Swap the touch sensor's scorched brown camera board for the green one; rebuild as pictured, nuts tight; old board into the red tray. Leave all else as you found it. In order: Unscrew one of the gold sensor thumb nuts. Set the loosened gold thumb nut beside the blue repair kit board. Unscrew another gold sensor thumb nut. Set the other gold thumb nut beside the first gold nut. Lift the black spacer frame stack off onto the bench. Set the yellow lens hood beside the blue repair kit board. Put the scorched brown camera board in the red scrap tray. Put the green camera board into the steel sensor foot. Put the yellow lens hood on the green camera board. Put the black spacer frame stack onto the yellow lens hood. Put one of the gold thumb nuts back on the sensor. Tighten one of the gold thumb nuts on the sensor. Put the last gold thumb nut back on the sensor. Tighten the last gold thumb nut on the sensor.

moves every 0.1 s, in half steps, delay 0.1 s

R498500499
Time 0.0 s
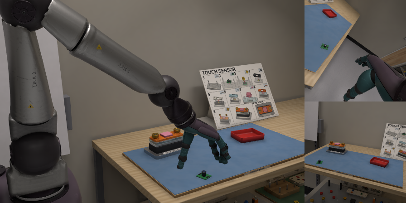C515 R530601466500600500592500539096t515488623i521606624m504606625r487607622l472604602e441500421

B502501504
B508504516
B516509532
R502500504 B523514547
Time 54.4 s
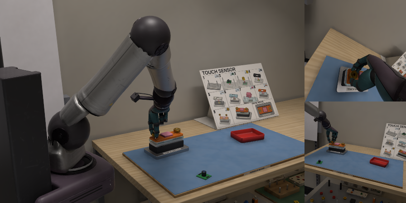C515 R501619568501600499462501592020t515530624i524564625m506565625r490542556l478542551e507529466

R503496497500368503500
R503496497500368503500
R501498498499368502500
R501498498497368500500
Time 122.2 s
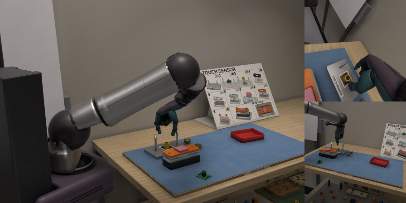C515 R512621575500600500410500544024t515520625i515575626m506543574r490540566l478539559e519544485

R498520499t501503499i501493499m500500499
R498520499t500502500i500498500m500501500
R498520499t500504499i500495499
R498520499t500507499i500493499m500500498r500501498l501501498
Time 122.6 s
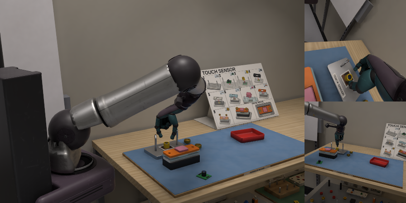C515 R512625575500600500410500544020t515522624i515571625m506544574r490540566l478539559e520546485

R498520499t500500501i500501500m500500501r501500500l501500500
R498520499t500498501m500500501
R498520499r500500501
R498520499l500500501e510520501
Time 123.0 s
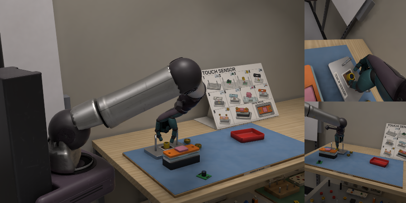C515 R512629575500600500410500544020t515523625i515571625m506544574r491540566l479539559e520548486

R498520499e508518499
R498516499
R498510499
R498504499
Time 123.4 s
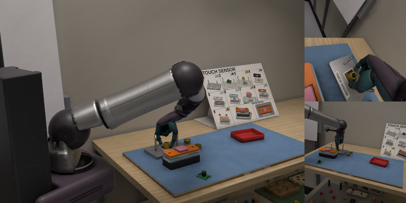C515 R512632575500600500410500544020t515522625i515571625m506544574r490540566l479539560e521550486

hold
hold
Rt500505500i499497500
Rt500512500i500489500
Ri500488500
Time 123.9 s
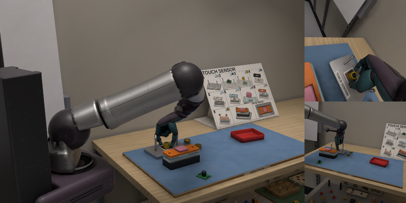C515 R512632575500600500410500544017t515524625i515570625m506544574r490540566l479539560e521550486

Rt501505499i501495499m500500499r500500499l500500499
Rt501508497i501493497m500500497r500500497l500500498
Rt501512496i502490496l501500497
R498498499m500500497r500500497
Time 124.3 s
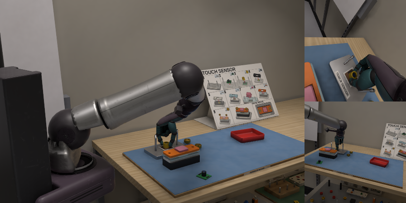C515 R512632575500600500410500544009t515530624i515564625m506544573r490540564l479539558e521550486

R498488499m500500497r500500497l501501497
R498476499m500500497r500500497
R495450496m500500497r500500497l500500498
R491428495500502500500m500500497r500500497l500500498
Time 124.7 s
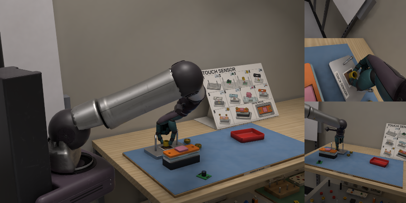C515 R512629575500600500410500544009t515530624i516564625m506544569r490540561l479540555e521548485

R471412488500506500500
R446412481500512500500m500500497r500501497l500501498
R418434470500518500500
R399464462500522500500m500500497l500501498
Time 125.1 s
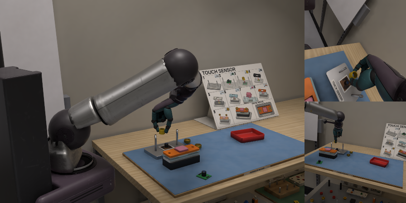C515 R506616573500600500412500547009t515530624i516564625m506544566r490541558l479540553e517541482

R394510461500524500500
R400548463502522501500t502511497m500501498r499501499l500501499
R421578470502518501500
R443592478502512501500
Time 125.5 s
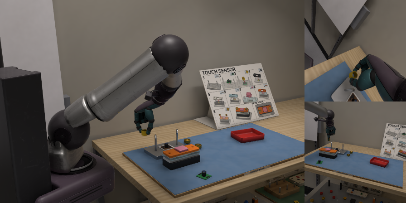C515 R489618567501600500419500559009t515530624i516564625m506545563r490541557l478541551e510531474

R465588486500508500500r500502499
R481576492
R491556495
R497538497
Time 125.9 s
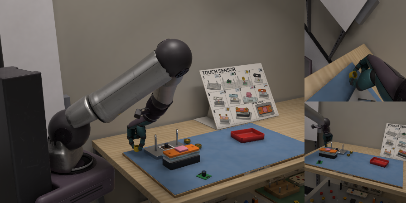C515 R483634565500600500422500563009t516530624i516564625m506545563r490543556l478542551e513535477

R498520499
hold
hold
hold
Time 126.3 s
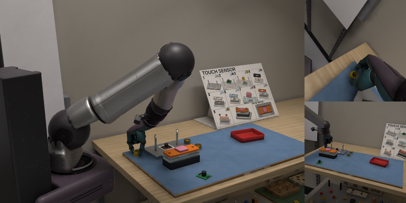C515 R483637565500600500422500563009t516530624i516565625m506545563r490543556l478542551e514536478

R498500499t501509498i501491498
Rt500504499i500496499
Rt500499500i500501500
Rt500497500i500503500
Rt500495500i500505500
hold
Rt500496500i500502500m500499503r500499502l500499501
Rm500499507r500496504l501497503
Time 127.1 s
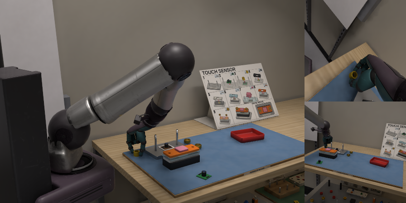C515 R483637565500600500422500563016t515526624i515569625m506545563r490543556l478542551e514536478

R500498497m500498507r500499505l500499504
R500490497i500501500m500499507r500499503l500499503
R500478497m500500505r500501505l500501504
R500456500m500500502l501499504
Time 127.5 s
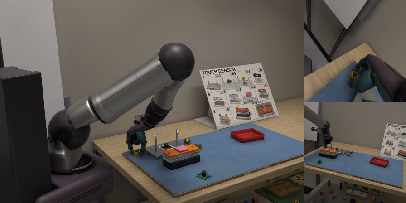C515 R483636565500600500422500563018t515524624i515570625m506543571r490541561l478540555e514536477

R503436500m500501502l501499504
R518416507502496501500r500500502
R537406512500492500500
R564410523500486500500r500499501
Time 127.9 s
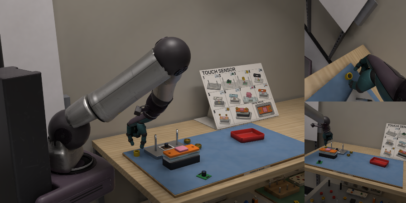C515 R484627565500600500422500562019t515524624i515571625m506544573r490541564l479539559e511532474

R585422530499480502500r500499501
R595446533499478502500
R597466534499478502500e533546541
R586490528500480500500
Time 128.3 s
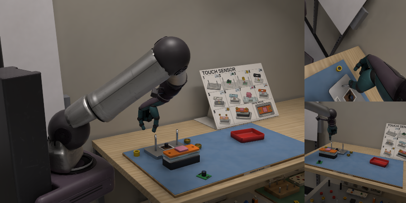C515 R499612571500600500415500552019t515524624i515571625m506544574r490540566l479539559e513535477

R572506524500482500500
R550516516
R528520510498494499500
R510514503
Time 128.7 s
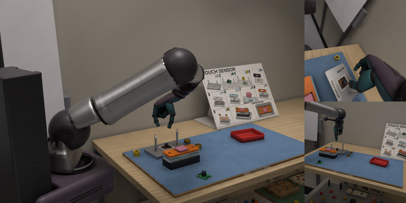C515 R510613575499600500410499545019t515524624i515571625m506544574r490540566l479539559e517541482

R503506500501498498500
hold
R498500499
hold
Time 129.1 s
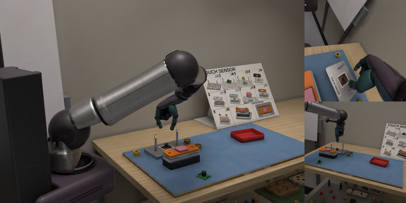C515 R512615575500600500410500543019t515524624i515571625m506544574r490540566l479539559e518542484

hold
R498510499t500501500
R498524499t500506499i500496499m500500499r500500499l500501499
R498546499t500502500i500497500m500500501r500500501l500501500
R498564499t500503500m500499500r499500500
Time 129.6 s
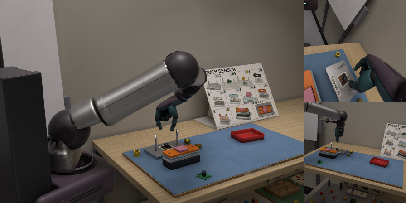C515 R512617575500600500410500543015t515526624i516569625m506544573r490540565l479539559e519544484

R498570499t500498501m500500501r500500501l500500501
R498564499t500503500i500498500r500500499
R498550499t500499500i499500500r501500500
R498534499t500499500
